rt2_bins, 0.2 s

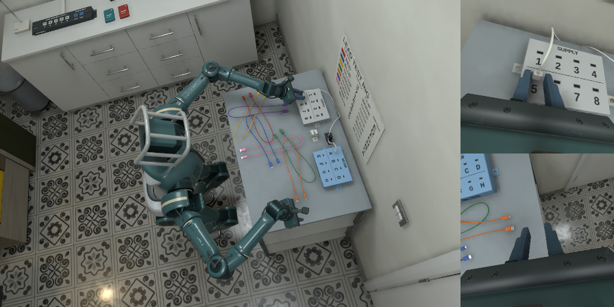R 519 -358 166, 43 1 -90, -1 -100 -1, 26. L 708 268 52, 77 0 -64, 0 -100 1, 24. Base. Camera 402 -697 1699, -6 41 -91, 97 -20 -16

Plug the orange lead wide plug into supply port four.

0 128 128 128 128 128 128 195 121 128 136 128 128 128 200 128 128 128
